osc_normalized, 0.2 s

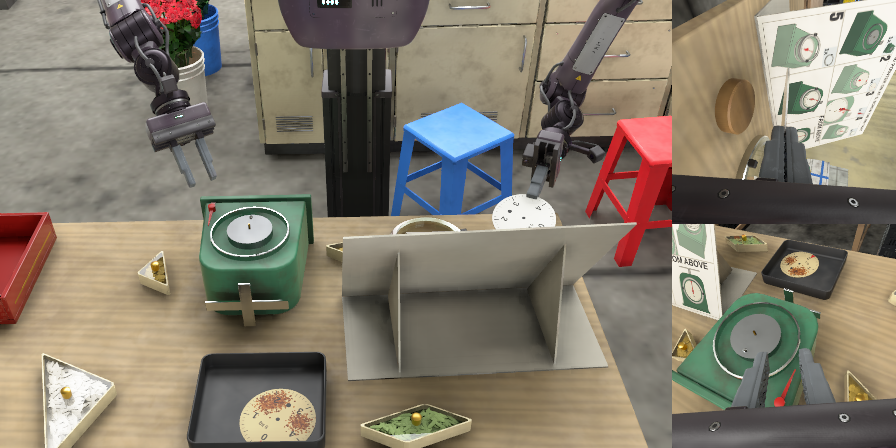R 400 -262 204, 65 41 -64, 51 -86 -3, 28. L 294 346 88, 88 -40 -26, 23 -11 97, 0. Base. Camera 1430 39 921, -78 -5 -62, -4 100 -3

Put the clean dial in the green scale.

[-0.048, -0.006, 0.003, -0.027, -0.018, 0.020, 0.49, -0.001, 0.002, -0.001, 0.000, 0.000, 0.000, 0.98, 0.000, 0.000, 0.000]
